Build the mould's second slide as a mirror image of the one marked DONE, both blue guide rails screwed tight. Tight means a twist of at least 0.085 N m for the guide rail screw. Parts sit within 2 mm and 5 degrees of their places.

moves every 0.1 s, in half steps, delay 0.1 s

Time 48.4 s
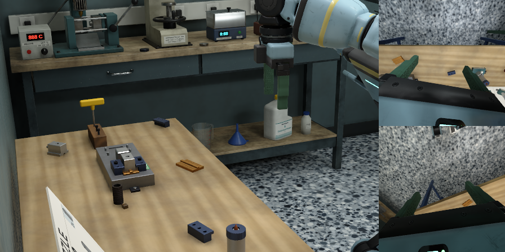C519 R566587633500600500510500400110e583553705 L545586534500600500509500400110e607556493

hold
R500494500e489512498 L500494500e494508498
R502482501e470528492 L503480500e483518495
R501466498e462528485 L501464498e477514496
R500452500e466516478 L498450499e477500501
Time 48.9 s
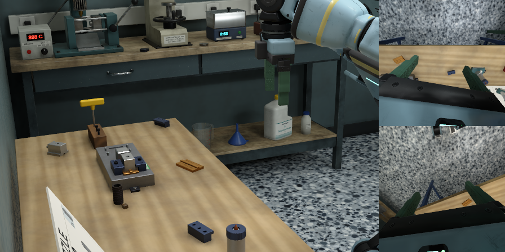C519 R567583633500600500510500401110e578557704 L546582534500600500509500400110e604558492

R500442500e474500478 L500442500499500502500e485478508
R502446501e490480484 L502444501e496462507
R502450501e501462493 L503448500e503454505
R500454500e507456498 L501456498e505454504
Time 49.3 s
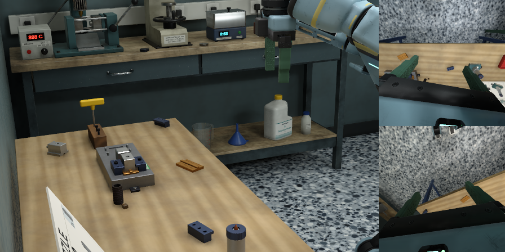C519 R567571633500600500510500401110e575554700 L546569534499600499509499400110e602551494

R498460499e508456499 L498462499e505456504
R498474499e507462504 L497474500501500498500e506462502
R497490500 L496492502
R497502500 L497504500
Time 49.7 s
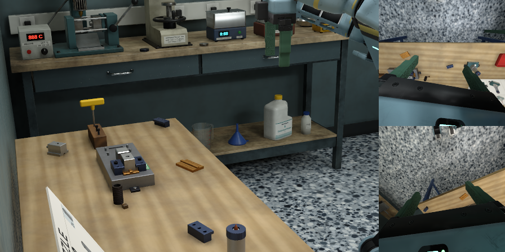C519 R566565633500600500510500401110e577546701 L546563534500600500509500400110e603543494

hold
L500496500500500500500
hold
hold
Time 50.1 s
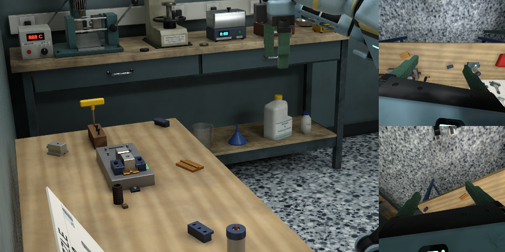C519 R566565633500600500510500401110e577547701 L545564534500600500509500400110e603544495

B503498503
B510494508
B518489515
B527483521
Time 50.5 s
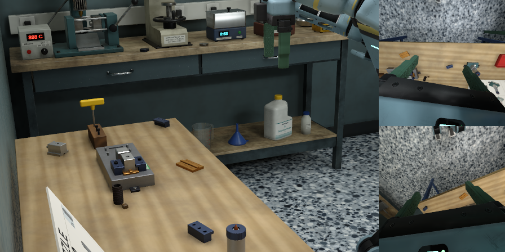C519 R563565632499600500512500401110e571547700 L544564533500600500511500401110e601544495

B535479528
B542475533
B547472538
L498500499 B552469542
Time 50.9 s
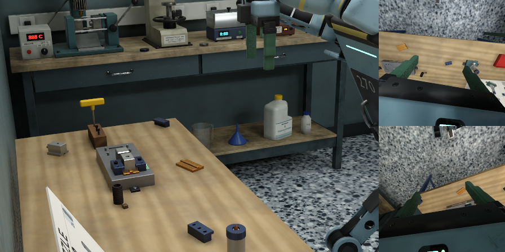C519 R542565630500600500522500402110e545547699 L533564530500600500520500402110e594544497

B556467545
L497500500 B558466547
B559466548
B560466548
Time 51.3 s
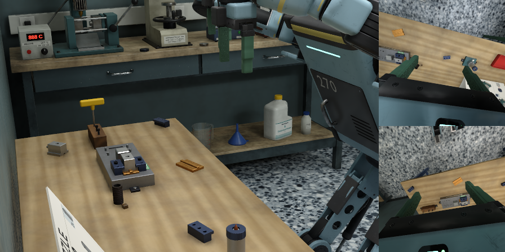C519 R514565624500600500535500406110e507547692 L519564523500600500534500406110e585544499

B559466547
B556467545
B552470542
B547473538
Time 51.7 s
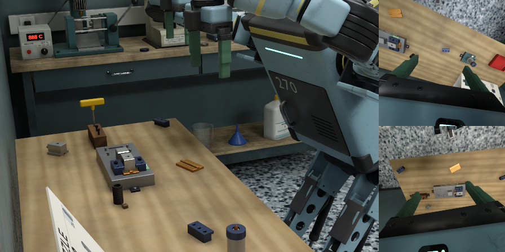C519 R488565614500600500547500412110e472547680 L506564515500600500546500411110e575544500

B541476533
B534479528
B526483522
B518488515
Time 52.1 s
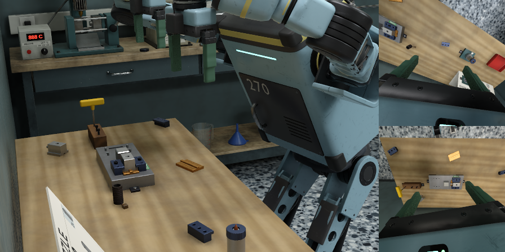C519 R472566605500600500555500416110e450547670 L499564508501600500554500416110e568544499

B510494508
hold
hold
hold
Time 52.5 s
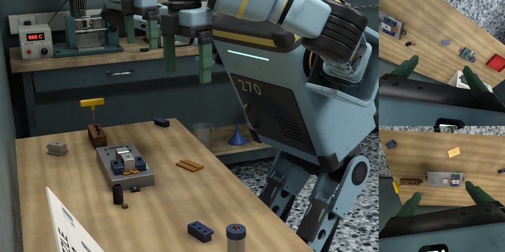C519 R470565603500600500556500417110e447547668 L498564507500600500555500416110e567544499

hold
hold
hold
hold
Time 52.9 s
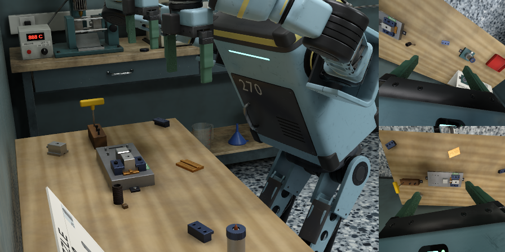C519 R470565604500600500556500417110e447547668 L498564507500600500555500416110e567544499

hold
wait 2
R505514497500508500460e502492507 L500518497500500500472e508500497
R512530495500518500460e504486514 L501542496e519502493
R521552492500532500460e505482518 L502570491500498500500e529506488
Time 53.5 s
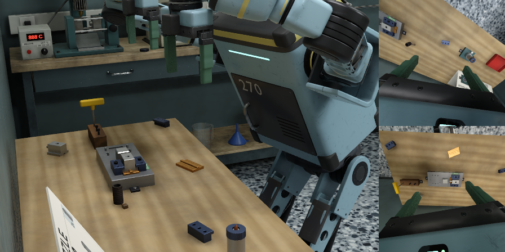C519 R470567603500600500552500415102e447545670 L498567507500600500555500416102e569544498

R526572488500546500472e504490511 L502594489e527526481
R533590484500558500500e498506499 L503612487500496500500e527542476
R538606481500566500500e493520486 L503626484500496500500e521552476
R543612479500570500500e493524478 L502626483e518552479
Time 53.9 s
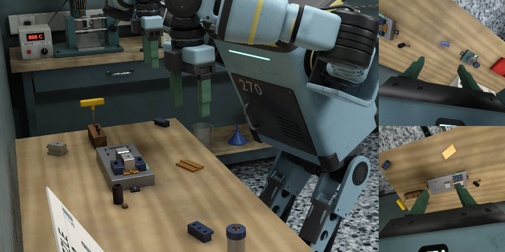C519 R477584601500600500519500402067e447546669 L499588504501600500557499418082e574552494

R543614482498570499500e492534469 L503626484500498500500e515554483
R544614483497572500500e492544461 L505626486500496500500e512560484
R543612482499572502500 L505624486500496500500
R544610480500570500500 L502614486
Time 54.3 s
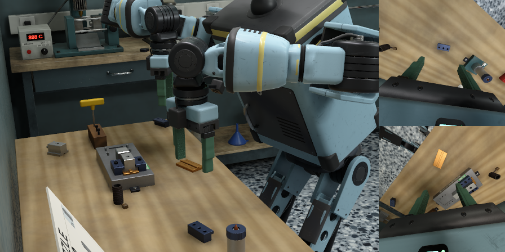C519 R486609597500600500467500406067e446554661 L499615501501600500559500419082e577564491

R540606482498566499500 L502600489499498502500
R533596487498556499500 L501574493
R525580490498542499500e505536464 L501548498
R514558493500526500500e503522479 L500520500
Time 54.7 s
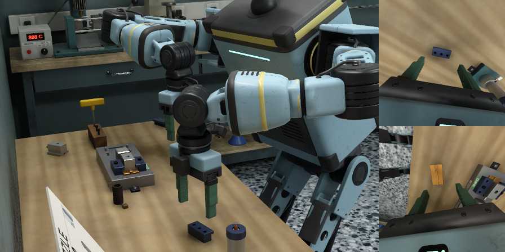C519 R493630593500600500429500429067e446563652 L500634499500600500559500420082e577572490

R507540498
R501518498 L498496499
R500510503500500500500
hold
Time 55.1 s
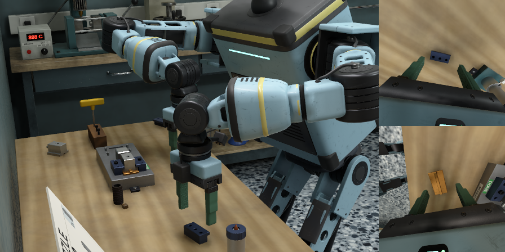C519 R495638593500600501424501435067e446566650 L500636499500600500559500420082e577572490

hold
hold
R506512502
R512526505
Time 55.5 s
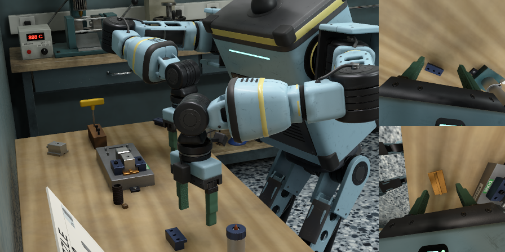C519 R495638593500600500424500435067e446566650 L500636499500600500559500420082e577571490

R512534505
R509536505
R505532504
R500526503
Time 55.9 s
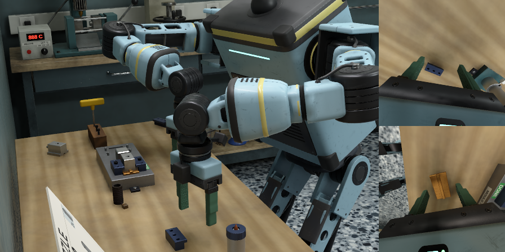C519 R497645594500600500424500435067e447571649 L500636499500600500559500420082e577571490

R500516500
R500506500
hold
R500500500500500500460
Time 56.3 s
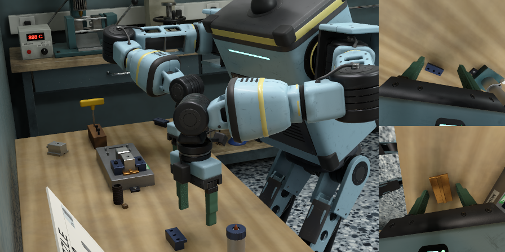C519 R497648594500600500424500435067e447572648 L500636499500600500559500420082e577571490

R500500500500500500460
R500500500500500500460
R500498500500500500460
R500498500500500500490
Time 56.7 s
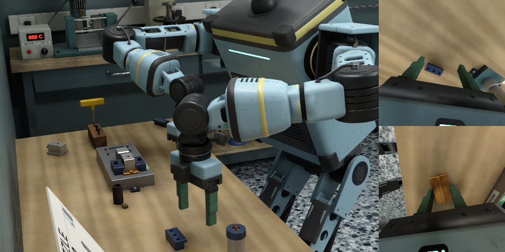C519 R497648594500600500424500435041e447572648 L500636499500600500559500420082e577571490

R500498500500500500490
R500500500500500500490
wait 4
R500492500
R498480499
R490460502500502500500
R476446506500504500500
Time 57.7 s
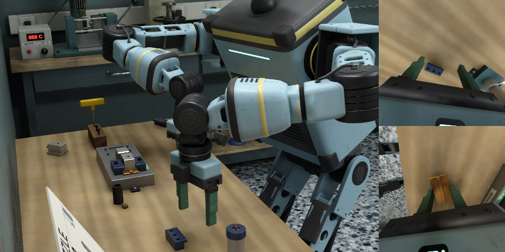C519 R496644594500600500424500435041e446570650 L500636499500600500559500420082e577571490

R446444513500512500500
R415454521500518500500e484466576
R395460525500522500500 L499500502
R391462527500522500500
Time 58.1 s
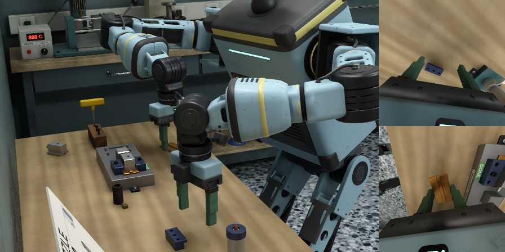C519 R480633598501600500417500445041e443563664 L500636499500600500559500420082e577571490

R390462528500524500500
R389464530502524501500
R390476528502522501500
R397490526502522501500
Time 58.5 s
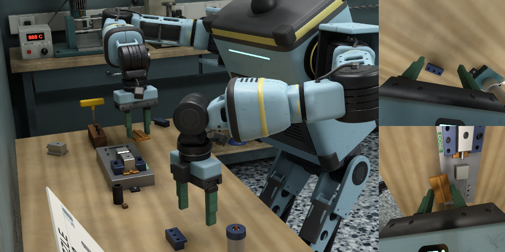C519 R457626604501600500409501460041e443562679 L500636499500600500559500420082e577571490

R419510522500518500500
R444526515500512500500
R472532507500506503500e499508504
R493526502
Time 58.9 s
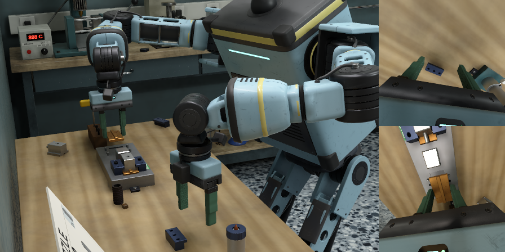C519 R444631607500600500405500469041e443565683 L500636499500600500559500420082e577572490

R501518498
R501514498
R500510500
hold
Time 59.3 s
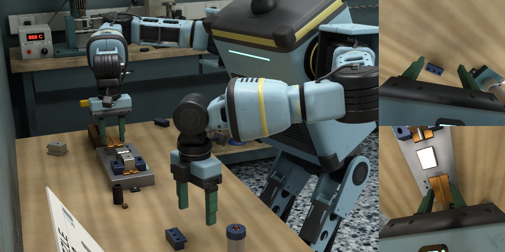C519 R444634607500600500405500469041e442566683 L500636499500600500559500420082e577572490

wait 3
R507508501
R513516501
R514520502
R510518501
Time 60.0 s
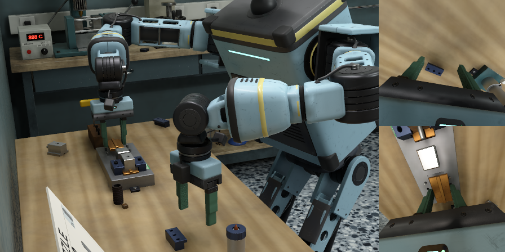C519 R446637607500600500405500469041e442567683 L500636499500600500559500420082e577572490

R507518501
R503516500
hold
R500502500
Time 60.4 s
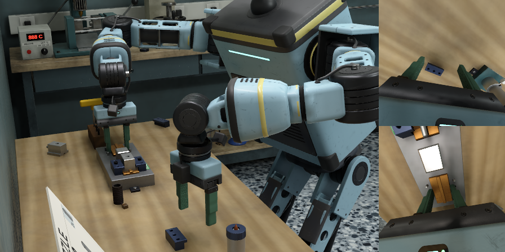C519 R447640607500600500405500469041e442569682 L500636499500600500559500420082e577572490

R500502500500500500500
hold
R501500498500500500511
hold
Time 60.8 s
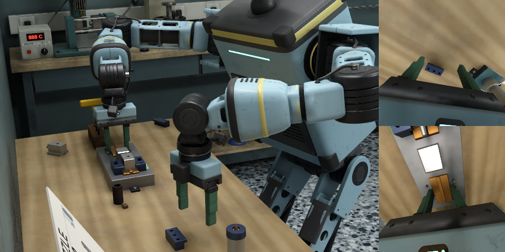C519 R447640607500600500405500469041e442569682 L500636499500600500559500420082e577572490

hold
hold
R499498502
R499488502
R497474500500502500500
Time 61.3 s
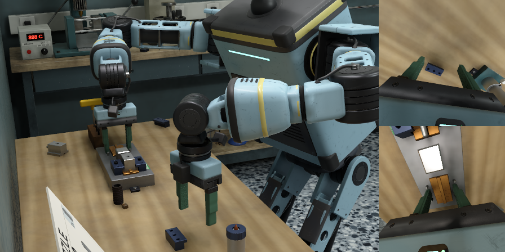C519 R447640607500600500405500469052e442568683 L500636499500600500559500420082e577572490

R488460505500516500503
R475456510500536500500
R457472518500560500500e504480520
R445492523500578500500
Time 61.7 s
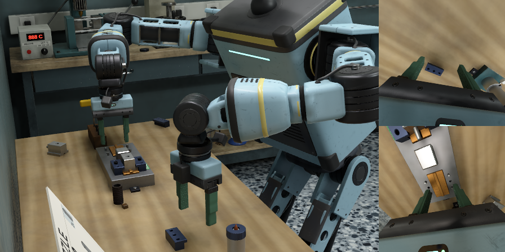C519 R443632609500600500401500486055e443565686 L500636499500600500559500420082e577572490

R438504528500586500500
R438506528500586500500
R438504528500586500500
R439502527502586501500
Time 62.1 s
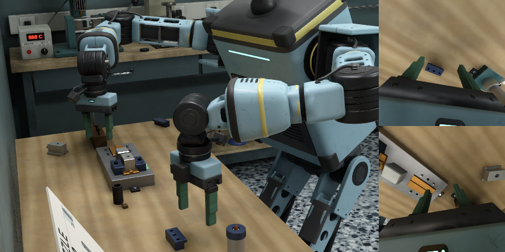C519 R430632614501600500412501548055e443566690 L500636499500600500559500420082e577572490

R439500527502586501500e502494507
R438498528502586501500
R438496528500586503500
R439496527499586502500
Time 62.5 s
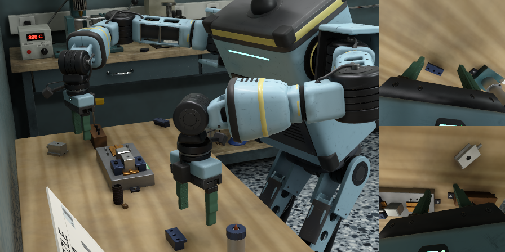C519 R417632620500600500458500591055e443565691 L500636499500600500559500420082e577572490

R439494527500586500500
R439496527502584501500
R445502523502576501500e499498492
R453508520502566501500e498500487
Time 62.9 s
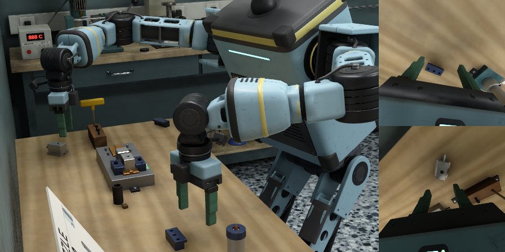C519 R404631626500600500519500598055e443566690 L500636499500600500559500420082e577572490

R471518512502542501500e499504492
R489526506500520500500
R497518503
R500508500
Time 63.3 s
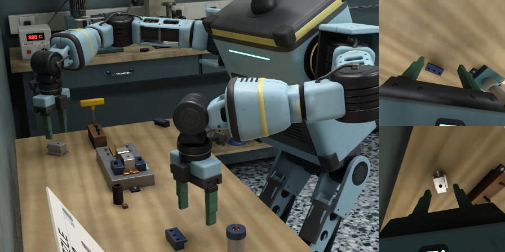C519 R398635628501600500545500589055e443567689 L500636499500600500559500420082e577572490

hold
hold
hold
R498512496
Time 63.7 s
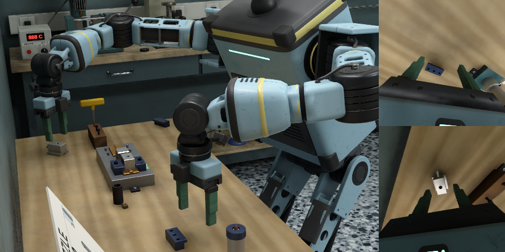C519 R398636628501600500545500589055e443567689 L500636499500600500559500420082e577572490

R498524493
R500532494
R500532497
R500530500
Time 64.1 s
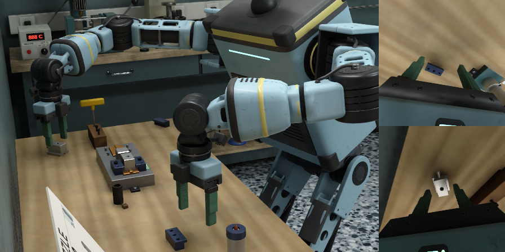C519 R398641627501600500545500589055e442570687 L500636499500600500559500420082e577572490

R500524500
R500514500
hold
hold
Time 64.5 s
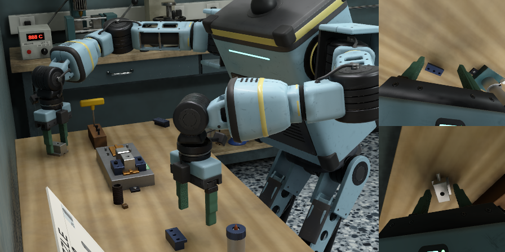C519 R398645627501600500545500589055e442572687 L500636499500600500559500420082e577572490

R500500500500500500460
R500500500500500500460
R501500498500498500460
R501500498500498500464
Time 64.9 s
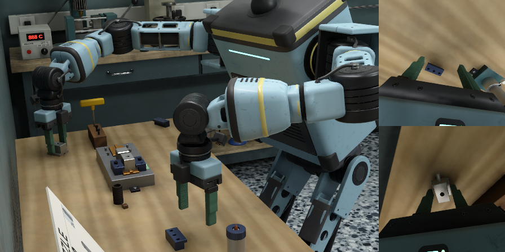C519 R398645627501600500545500589030e442572687 L500636499500600500559500420082e577572490

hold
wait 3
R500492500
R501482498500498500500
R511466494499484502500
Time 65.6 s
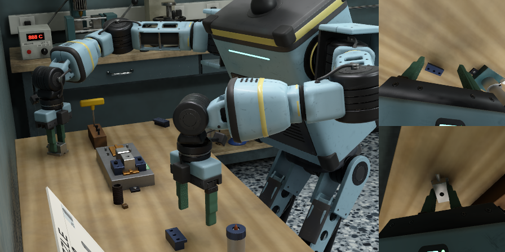C519 R398644626501600500544500590028e442571687 L500636499500600500559500420082e577572490

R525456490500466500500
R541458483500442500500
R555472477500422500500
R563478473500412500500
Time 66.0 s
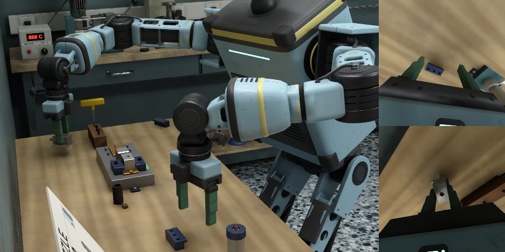C519 R407636623500600500505500600028e443568690 L500636499500600500559500420082e577572490

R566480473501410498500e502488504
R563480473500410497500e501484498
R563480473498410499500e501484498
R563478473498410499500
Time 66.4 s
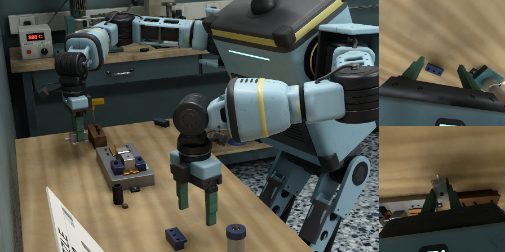C519 R420632618500600500442500581028e443565690 L500636499500600500559500420082e577572490

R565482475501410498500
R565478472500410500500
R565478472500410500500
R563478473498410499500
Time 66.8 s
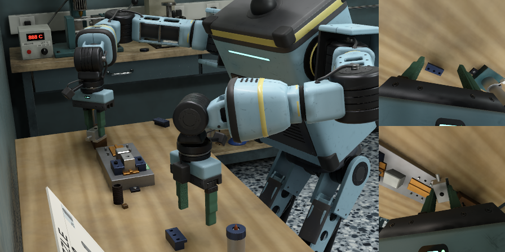C519 R434629612500600500404500528028e443564688 L500636499500600500559500420082e577572490

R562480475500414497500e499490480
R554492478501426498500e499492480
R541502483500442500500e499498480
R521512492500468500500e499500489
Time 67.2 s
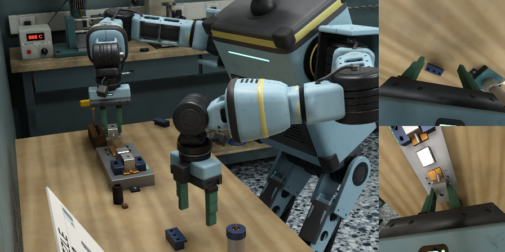C519 R446627608500600500404500473028e443563684 L500636499500600500559500420082e577572490

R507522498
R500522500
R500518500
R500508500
